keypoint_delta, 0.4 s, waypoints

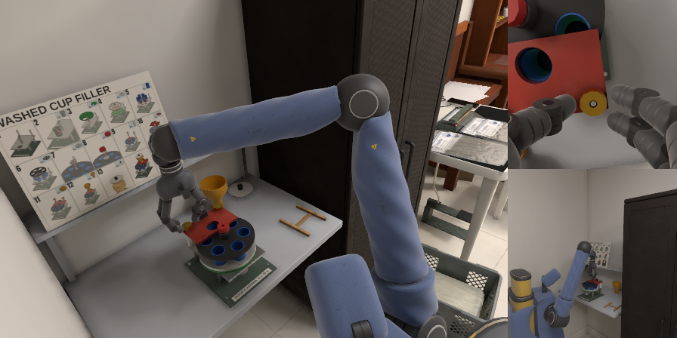R -268 656 771, 1 100 0, -86 1 -51, 32, tips 0 -28 177, 15 27 178, -15 27 178. Base. Camera 838, -5 54 84, 100 10 0

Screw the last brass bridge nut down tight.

R500500503461500524538499473t500500500i500500500m500499500
